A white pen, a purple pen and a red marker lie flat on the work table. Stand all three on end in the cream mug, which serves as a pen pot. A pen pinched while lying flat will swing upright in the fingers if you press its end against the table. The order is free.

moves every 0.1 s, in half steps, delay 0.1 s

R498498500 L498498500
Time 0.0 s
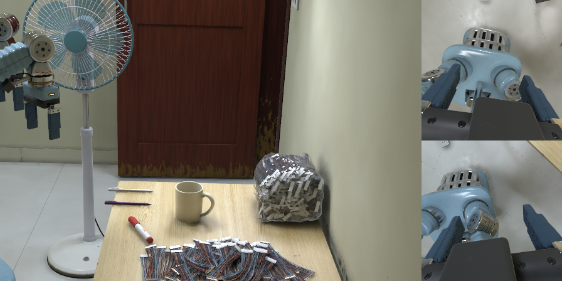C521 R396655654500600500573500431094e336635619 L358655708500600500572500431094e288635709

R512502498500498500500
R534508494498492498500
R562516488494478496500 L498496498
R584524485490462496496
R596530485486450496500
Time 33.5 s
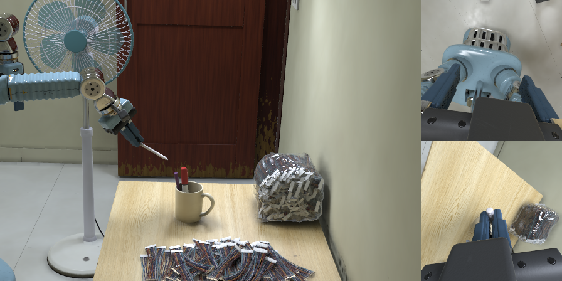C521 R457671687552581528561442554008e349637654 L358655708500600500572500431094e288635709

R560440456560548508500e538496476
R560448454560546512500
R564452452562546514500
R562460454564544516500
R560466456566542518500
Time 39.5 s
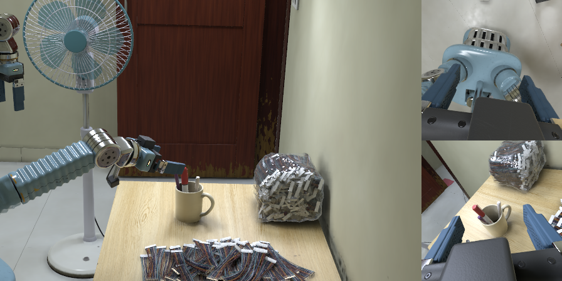C521 R481665639565538566566515427094e375670567 L358655708500600500572500431094e288635709

R498498502
R498498504
hold
hold
hold
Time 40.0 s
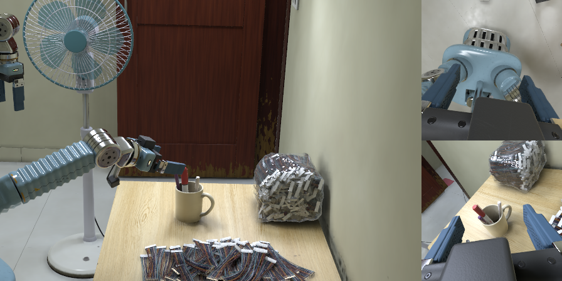C521 R481665640565538566566515427094e376670567 L358655708500600500572500431094e288635709

hold
hold
hold
hold
hold
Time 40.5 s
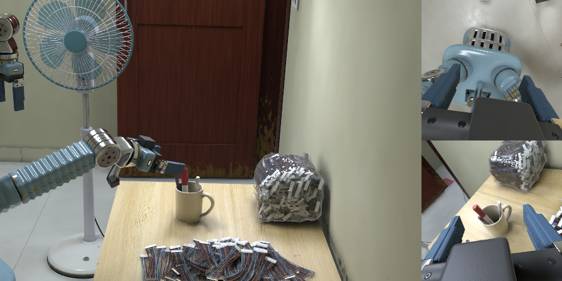C521 R481665640565538566566515427094e376670567 L358655708500600500572500431094e288635709

hold
hold
hold
hold
hold
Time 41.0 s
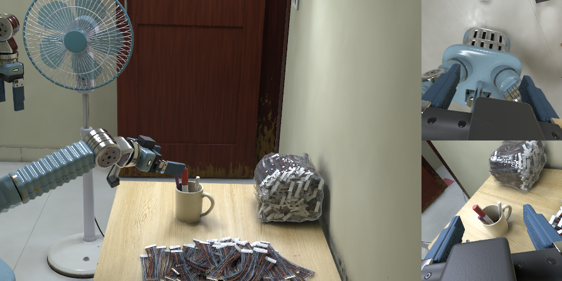C521 R481665640565538566566515427094e376670567 L358655708500600500572500431094e288635709

hold
hold
hold
hold
hold
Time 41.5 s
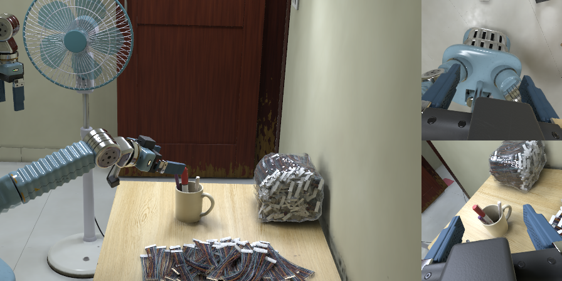C521 R481665640565538566566515427094e376670567 L358655708500600500572500431094e288635709

done
